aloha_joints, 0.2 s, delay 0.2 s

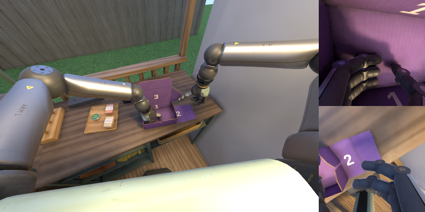R joints 111 48 -118 110 -75 3 -106, 513 -283 147, 8 -6 -100, -24 -97 4, 59, tips 0 -99 130, 23 -7 135, 0 -21 119, -23 -7 135. L joints 91 15 -118 99 -49 -7 -94, 488 -13 9, 9 -21 -97, 7 -97 22, 22, tips 0 47 146, 23 7 135, 0 7 134, -23 6 136. Torso joints 761. Base. Head -7 53. Camera 125 -10 657, 60 -7 -80, -12 -99 0
[1.582, 0.263, -2.058, 1.723, -0.861, -0.120, -1.635, 0.17, 0.000, 0.047, 0.146, 0.023, 0.007, 0.135, 0.000, 0.007, 0.134, -0.023, 0.006, 0.136, 1.930, 0.832, -2.055, 1.923, -1.304, 0.052, -1.850, 0.47, 0.000, -0.099, 0.130, 0.023, -0.007, 0.135, 0.000, -0.021, 0.119, -0.023, -0.007, 0.135, 0.761, 0.000, 0.000, 0.000, -0.125, 0.925]

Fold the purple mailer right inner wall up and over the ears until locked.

[1.571, 0.224, -2.072, 1.686, -0.890, -0.120, -1.619, 0.06, 0.000, 0.039, 0.147, 0.023, 0.007, 0.135, 0.000, 0.008, 0.134, -0.023, 0.004, 0.138, 1.943, 0.787, -2.091, 1.854, -1.272, 0.082, -1.876, 0.46, 0.000, -0.098, 0.131, 0.023, -0.007, 0.135, 0.000, -0.023, 0.110, -0.023, -0.007, 0.135, 0.760, 0.000, 0.000, 0.000, -0.127, 0.927]
